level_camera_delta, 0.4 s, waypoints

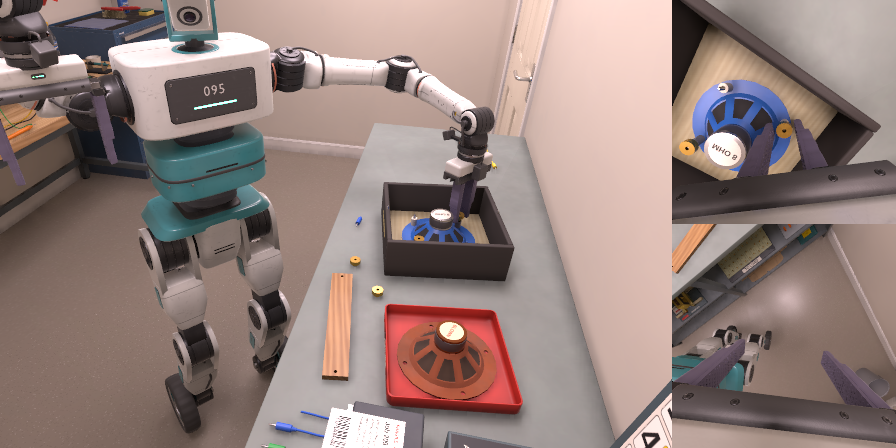R -438 356 700, 0 100 0, -82 0 -58, 128. L 336 661 1045, 0 100 -1, 78 0 62, 35. Base. Camera 717, 1 55 83, 100 -2 0

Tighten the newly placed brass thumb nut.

R500500500 L500500500500389500500 B500500500
